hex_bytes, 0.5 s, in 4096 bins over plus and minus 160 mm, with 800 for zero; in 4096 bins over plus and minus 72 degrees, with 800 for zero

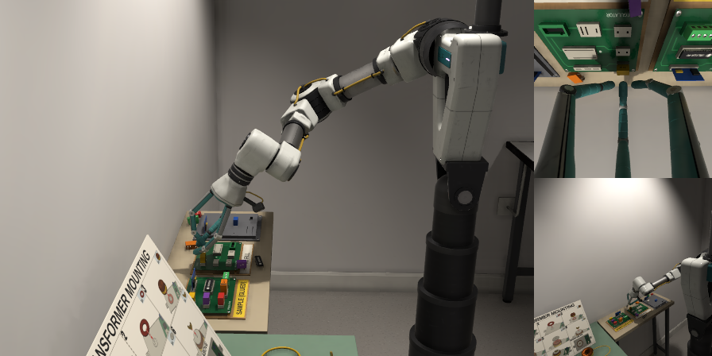R -180 670 1444, -54 84 2, -45 -27 -85, 33, tips 0 -25 199, 21 13 200, 17 -10 181. Base. Camera 1537, 0 33 95, 100 0 0

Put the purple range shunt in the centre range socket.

7D481B7A27FD8147D5CB880080080080080080061D91E8F4800800800
